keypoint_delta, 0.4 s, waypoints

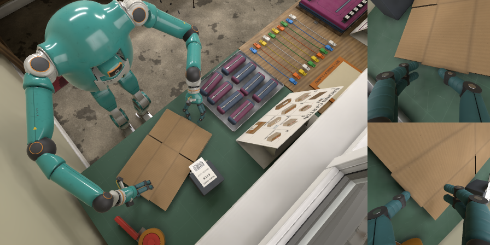R -204 1047 98, 46 85 26, 73 -52 44, 67, tips 0 -46 145, 12 38 146, -12 38 146. L 31 1071 461, 3 77 -64, -90 30 31, 39, tips 0 27 145, 12 -28 147, -12 -28 147. Base. Camera 1096, -2 93 38, 100 2 0

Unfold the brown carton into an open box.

R503487504514490510488507494t500514499i500501500m500501500 L511521518468461464485465466t500507501i500500500m500500500 B500500500
